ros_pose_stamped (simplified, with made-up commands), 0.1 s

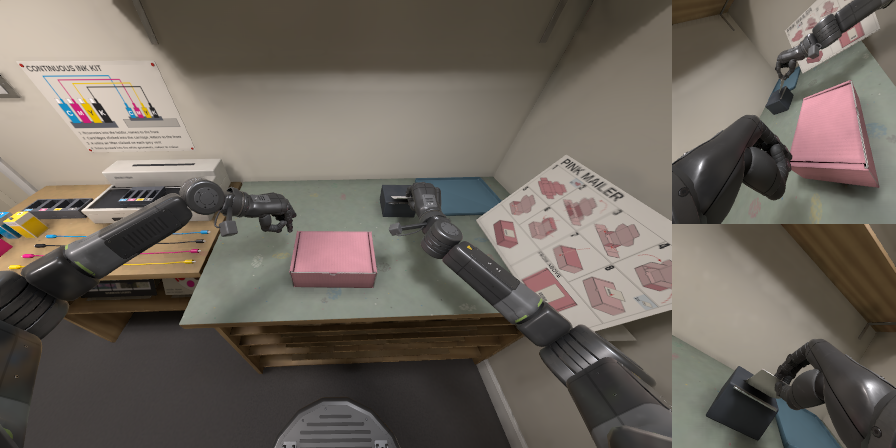R 664 -243 139, 77 -3 -64, 64 -2 77, 0, tips 15 41 123, 23 52 125, 6 52 124, -10 43 56, -22 42 51. L 528 127 139, 13 -23 -97, -47 84 -26, 0, tips 24 -46 82, 17 -50 125, 6 -44 75, -10 -40 70, -23 -38 64. Base. Head -1 42. Camera 100 -1 577, 71 -1 -70, -1 -100 0
right_pose: {position: {x: 0.6644, y: -0.2429, z: 0.1393}, orientation: {x: 0.652, y: 0.628, z: 0.294, w: 0.306}}
right_gripper: {position: 0.0000}
right_thumb: {thumb_x: 0.0152, thumb_y: 0.0408, thumb_z: 0.1229}
right_index: {index_x: 0.0229, index_y: 0.0517, index_z: 0.1246}
right_middle: {middle_x: 0.0064, middle_y: 0.0521, middle_z: 0.1239}
right_ring: {ring_x: -0.0100, ring_y: 0.0431, ring_z: 0.0563}
right_little: {little_x: -0.0220, little_y: 0.0418, little_z: 0.0507}
left_pose: {position: {x: 0.5281, y: 0.1271, z: 0.1392}, orientation: {x: -0.252, y: 0.959, z: -0.128, w: 0.032}}
left_gripper: {position: 0.0000}
left_thumb: {thumb_x: 0.0237, thumb_y: -0.0457, thumb_z: 0.0821}
left_index: {index_x: 0.0173, index_y: -0.0505, index_z: 0.1254}
left_middle: {middle_x: 0.0059, middle_y: -0.0439, middle_z: 0.0750}
left_ring: {ring_x: -0.0099, ring_y: -0.0396, ring_z: 0.0703}
left_little: {little_x: -0.0233, little_y: -0.0382, little_z: 0.0638}
base: {forward: 0.0000, left: 0.0000, turn_left: 0.000}
head: {pan: -0.009, tilt: 0.726}

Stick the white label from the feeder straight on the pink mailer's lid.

right_pose: {position: {x: 0.6580, y: -0.2427, z: 0.1494}, orientation: {x: 0.652, y: 0.628, z: 0.295, w: 0.306}}
right_thumb: {thumb_x: 0.0163, thumb_y: 0.0491, thumb_z: 0.1198}
right_index: {index_x: 0.0218, index_y: 0.0463, index_z: 0.1222}
right_middle: {middle_x: 0.0060, middle_y: 0.0481, middle_z: 0.1219}
right_ring: {ring_x: -0.0103, ring_y: 0.0424, ring_z: 0.0562}
right_little: {little_x: -0.0216, little_y: 0.0418, little_z: 0.0506}
left_pose: {position: {x: 0.5282, y: 0.1269, z: 0.1392}, orientation: {x: -0.250, y: 0.960, z: -0.126, w: 0.032}}
left_thumb: {thumb_x: 0.0214, thumb_y: -0.0445, thumb_z: 0.0807}
left_index: {index_x: 0.0176, index_y: -0.0491, index_z: 0.1251}
left_middle: {middle_x: 0.0058, middle_y: -0.0438, middle_z: 0.0747}
left_ring: {ring_x: -0.0099, ring_y: -0.0406, ring_z: 0.0660}
left_little: {little_x: -0.0224, little_y: -0.0392, little_z: 0.0593}
head: {pan: -0.011, tilt: 0.725}
